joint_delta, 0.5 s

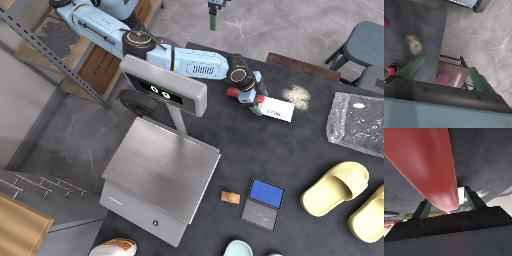R joints 94 22 -116 46 -90 42 -148, 736 -252 805, 61 0 -80, 0 100 0, 75. L joints 101 6 -87 73 99 -97 68, 476 -19 930, 0 0 -100, 0 100 0, 110. Torso joints 132. Camera 651 -640 1526, -17 27 -95, 93 36 -7

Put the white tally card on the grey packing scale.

R482443543362543508397496 L500500500499500500499500
